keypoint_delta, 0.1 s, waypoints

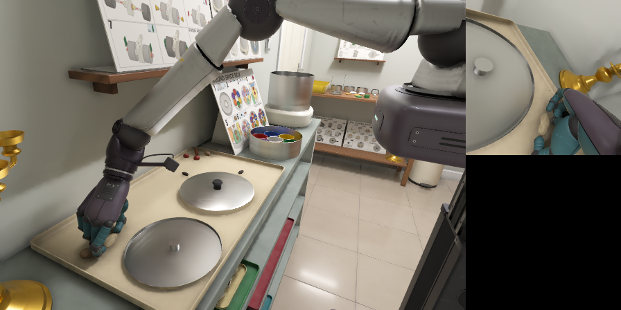R -241 400 431, -17 99 1, -9 -1 -100, 30, tips 16 16 107, 16 78 107, 6 44 74, -10 40 66, -21 39 60. Base. Camera 400, 2 40 92, 100 -4 0

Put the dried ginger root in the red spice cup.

R500503501500499497501499506t500500500i500500501m499500500r500500501l501500500 B500500500
